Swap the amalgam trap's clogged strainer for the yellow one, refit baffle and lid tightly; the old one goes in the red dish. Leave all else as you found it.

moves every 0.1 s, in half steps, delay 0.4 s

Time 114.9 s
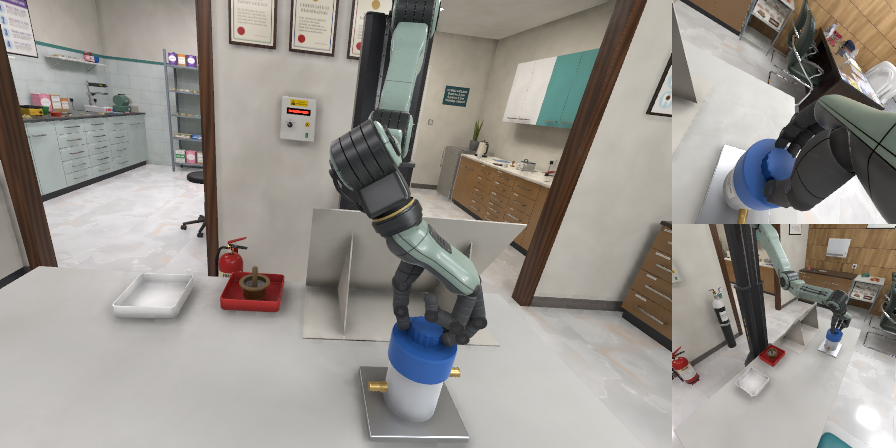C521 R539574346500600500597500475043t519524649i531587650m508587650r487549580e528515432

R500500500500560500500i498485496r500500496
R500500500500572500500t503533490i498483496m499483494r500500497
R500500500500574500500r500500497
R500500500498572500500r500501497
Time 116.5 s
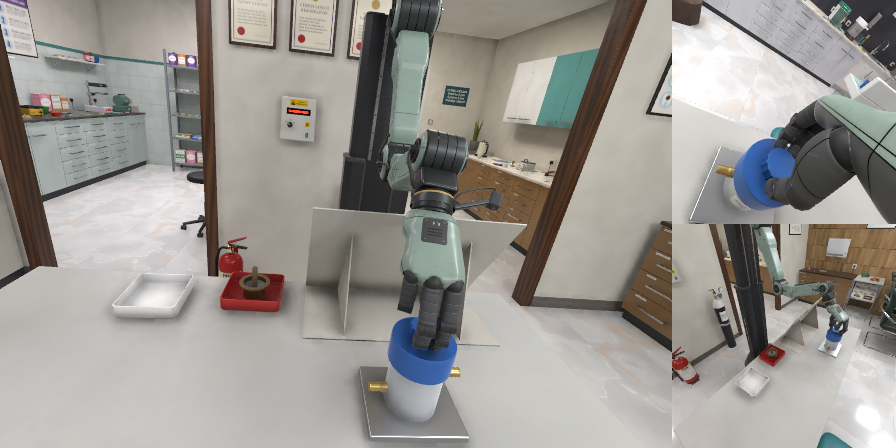C521 R539574346501600500474500404039t520527649i531585650m508585650r487551568e543535460

R500500500502568502500
R498500500500566500500
R498500500500560500500t504530491i498485496m500485495r500501499
R498500502502550502500t506534490i497484496m500483495
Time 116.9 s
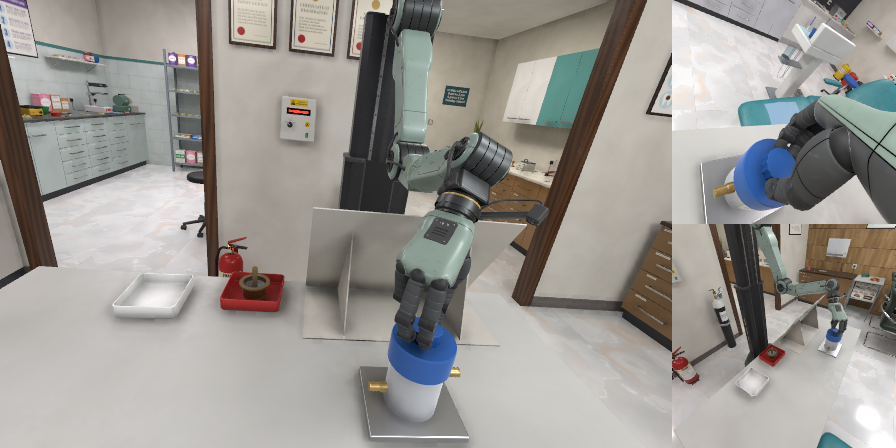C521 R539574346501600500431500428039t520527649i531584650m508585650r487551568e548532455

R498500502502540500500
R497500503502534500500t509534490m499482494
R499500504502526500500
R499500504
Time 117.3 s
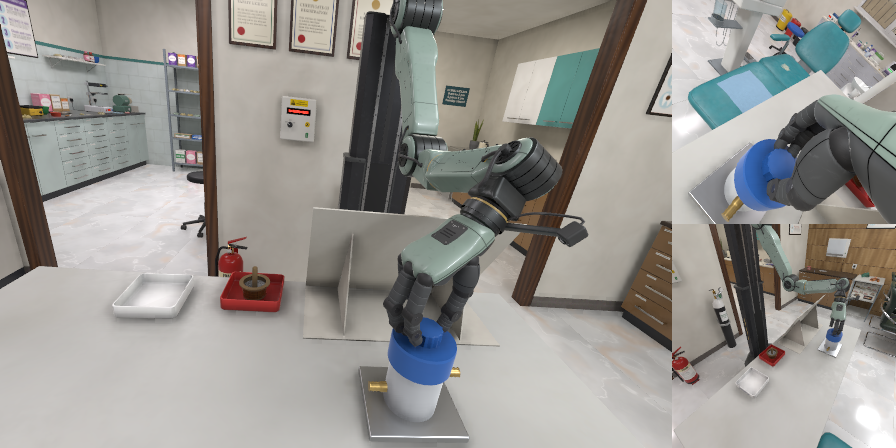C521 R539575345501600499405500470039t516527648i531583650m508585650r487551568e553526444

Rt513534490
hold
Rt515534490
Rt509519496i498492498m499489497
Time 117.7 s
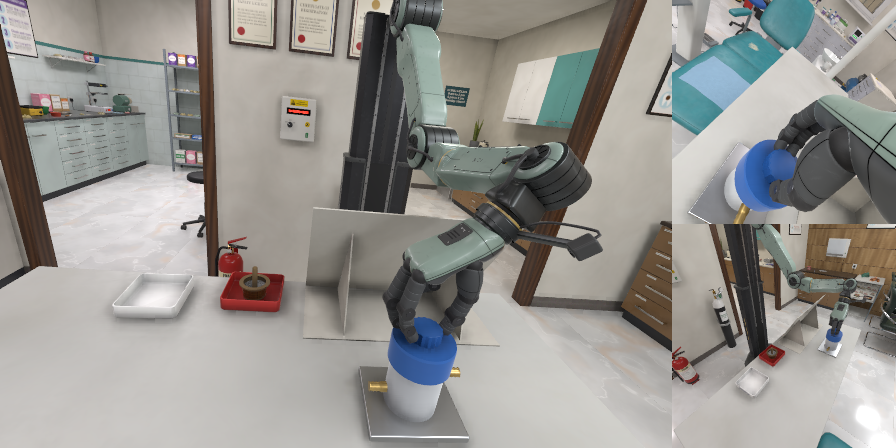C521 R539575345500600500400500494038t513527648i531582650m510586650r487552567e555520437

Rt501502500i500499500m500499500
R499500504500502500500t499500500i500501500m500501500
R499500504t499500500
R499498504t500500499i500501500m500501500
Rm500501500
R500490500t500497500i499504500m500504500
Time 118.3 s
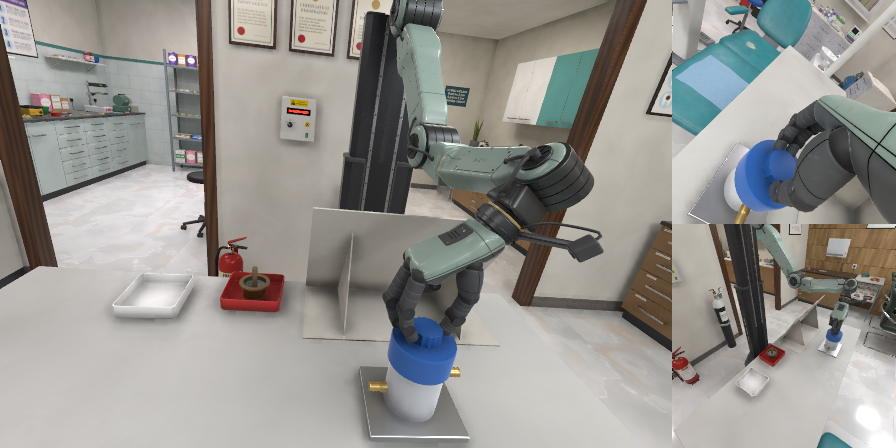C521 R539574345500600500400500495040t513526648i532583650m510586650r487552567e555520436

R500470500t503494500i499509500m499507500r500498505
R498452500493500497500t505491500i499512499m499509499r500497508
R494444501481500498500t505491501i500511500m499510500r500498509
R490438502473500500500t503491501i500510500m499510500r500499507
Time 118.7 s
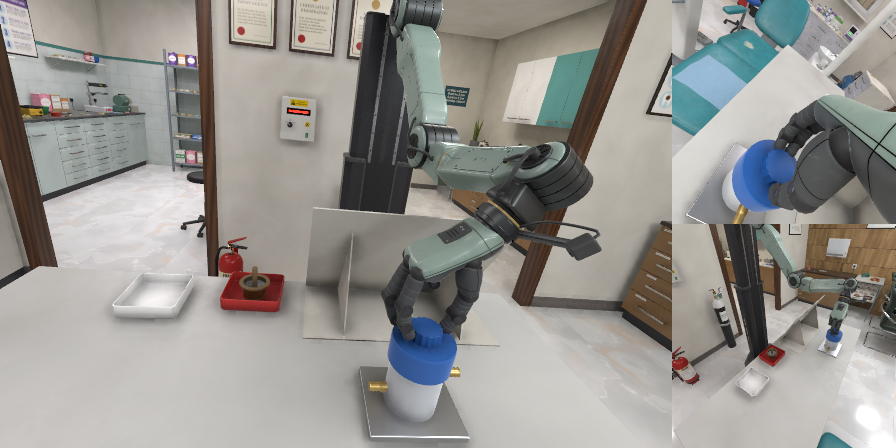C521 R539574346500600500400500496044t513523648i532585650m510588650r487552567e555520437

R486432503471500498500t502491500i500509500m499511500
R484428504471500498500t501490500i500510500m500511500r500500503
R485432506473500498500t501489500i500510500m500511500
R489442505477498499500t500490500i500510500m500509500r500500501
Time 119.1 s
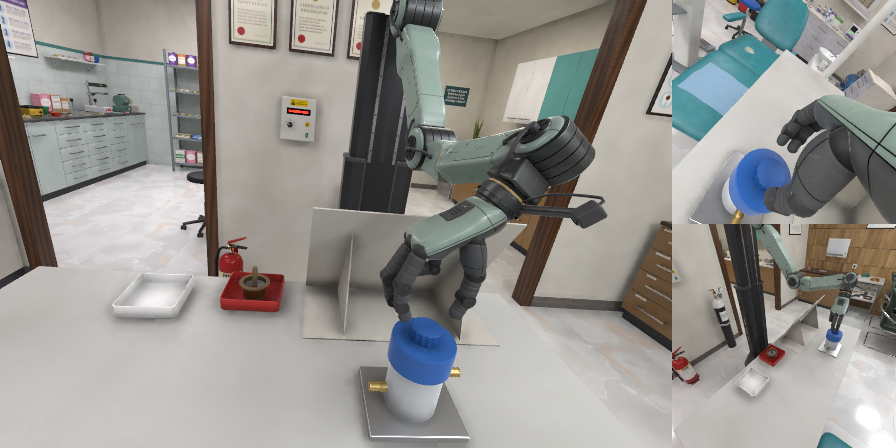C521 R538565345501600493400500496063t517515648i531597650m509598650r487549575e554522439

R493458504484498500500m500505500
R495474503488500501500m500501500
R498490500
R500498500
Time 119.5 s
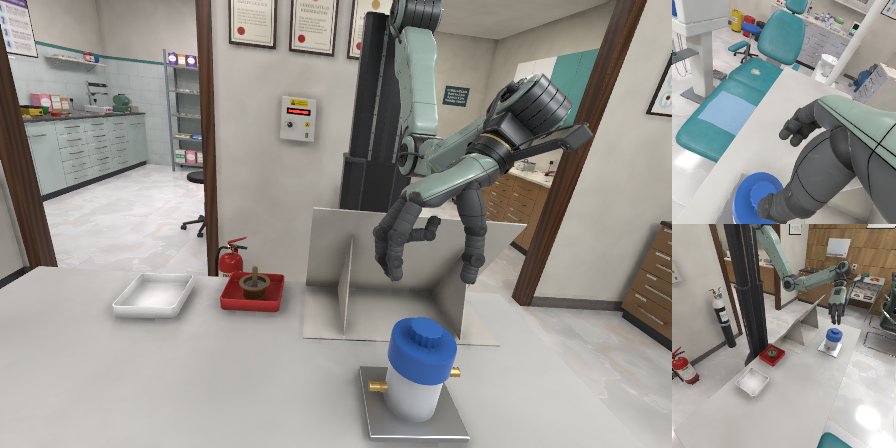C521 R535549346502596471400501495089t519502649i531610650m508612650r487549579e552527447

hold
hold
hold
hold
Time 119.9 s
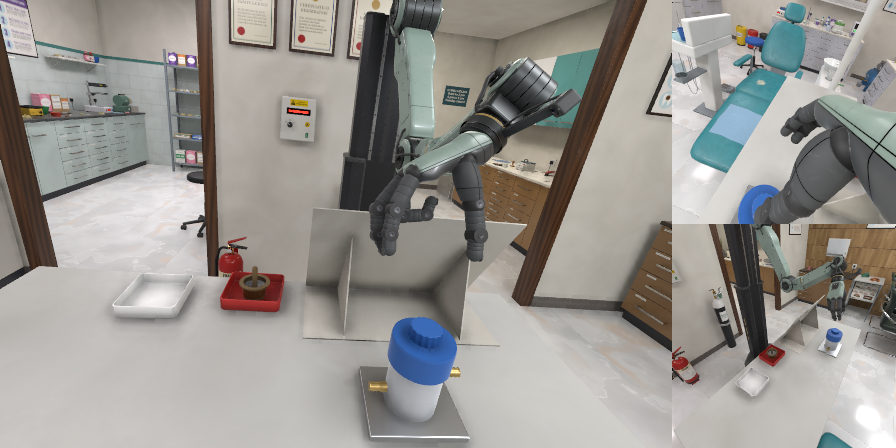C521 R534543346502593462400500495101t519496649i531616650m508616650r487549580e551529449

hold
hold
hold
hold
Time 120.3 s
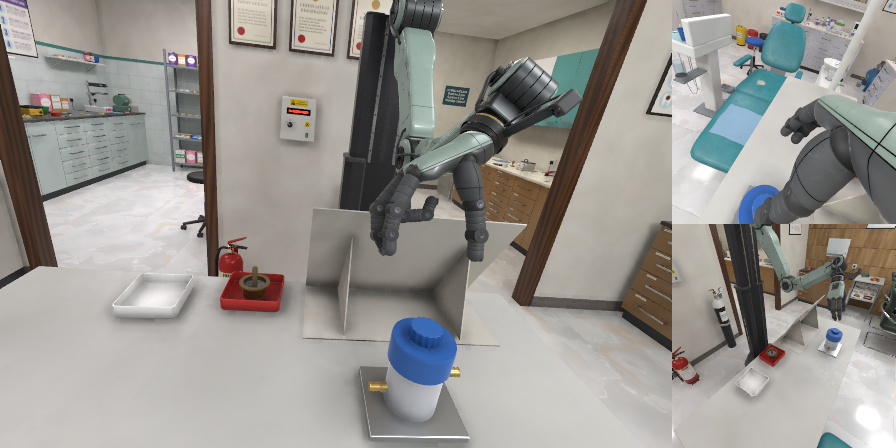C521 R534543346502593462400500495101t519496649i531616650m508616650r487549580e551529449

hold
hold
hold
hold
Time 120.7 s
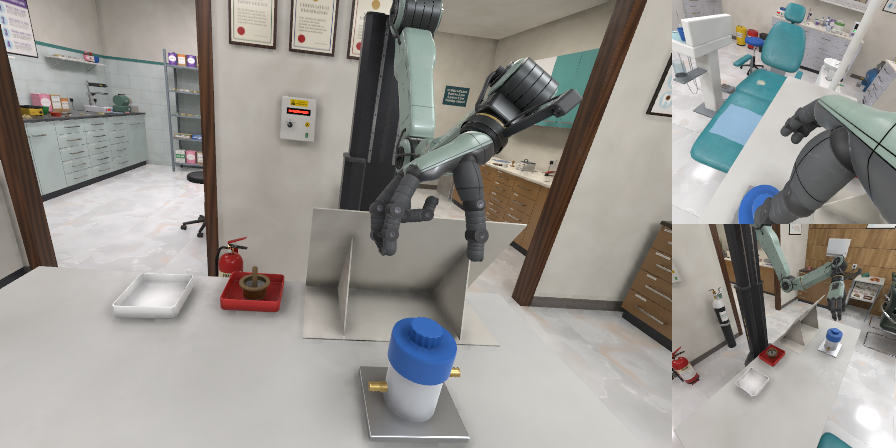C521 R534543346502593462400500495101t519496649i531616650m508616650r487549580e551529449

done
